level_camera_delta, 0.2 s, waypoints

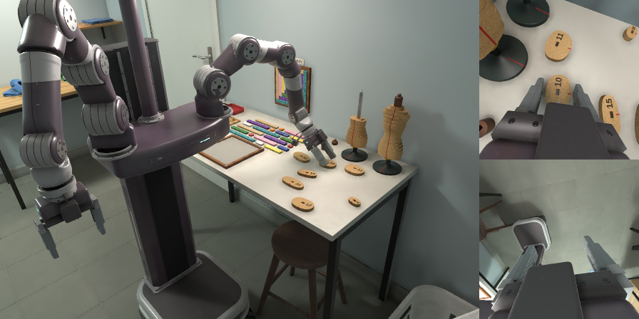R -391 508 584, 0 100 0, -74 0 -67, 94. L 322 725 1252, 51 74 -43, -65 0 -76, 60. Base. Camera 1514, -3 49 87, 100 6 0

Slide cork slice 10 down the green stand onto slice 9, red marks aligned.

R500500500500500500500 L499507500500500500500 B500500500
